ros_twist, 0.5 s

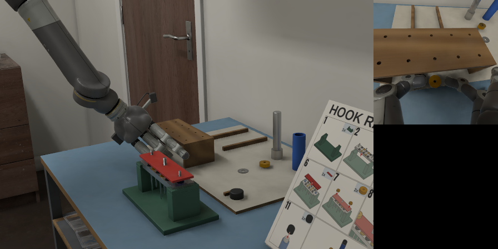R 628 67 19, 64 -21 -74, -24 -97 6, 38, tips 0 -32 158, 30 124 157, 0 29 160, -30 123 159. Base. Camera -24 -1138 540, 49 82 -31, 85 -53 -5

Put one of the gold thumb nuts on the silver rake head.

twist: {linear: {x: 0.002, y: -0.001, z: -0.010}, angular: {x: 0.00, y: 0.00, z: 0.00}}
gripper: {position: 0.029}
thumb: {thumb_x: 0.000, thumb_y: 0.010, thumb_z: 0.000}
index: {index_x: 0.000, index_y: 0.000, index_z: 0.000}
middle: {middle_x: 0.000, middle_y: -0.010, middle_z: 0.000}
ring: {ring_x: 0.000, ring_y: 0.000, ring_z: 0.000}
cmd_vel: {linear: {x: 0.000, y: 0.000}, angular: {z: 0.000}}
